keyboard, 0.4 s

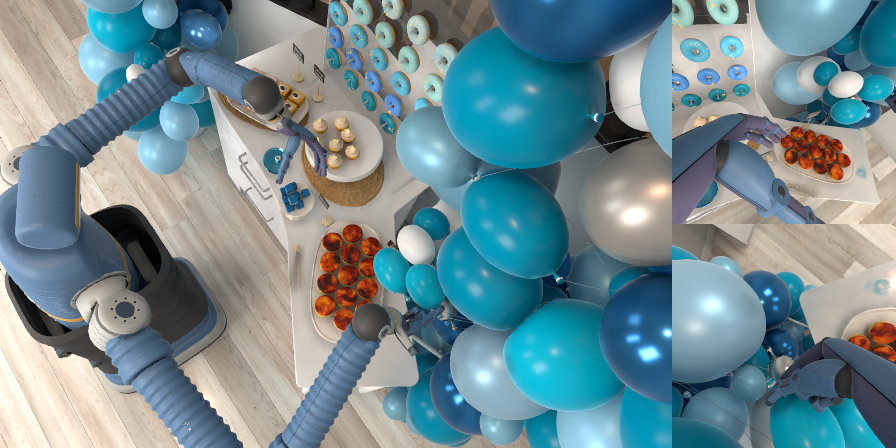R 371 1241 263, 89 14 43, -4 97 -23, 0, tips 15 33 144, 15 48 141, 7 38 69, -10 36 58. L 14 1177 600, 6 67 -74, -80 -41 -43, 116, tips 15 27 138, 23 -110 143, 6 -111 142, -11 -112 138. Camera 1597, 8 93 37, 100 -9 0

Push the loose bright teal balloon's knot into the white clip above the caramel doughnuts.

R> a1 w3 middle 0 0 -1
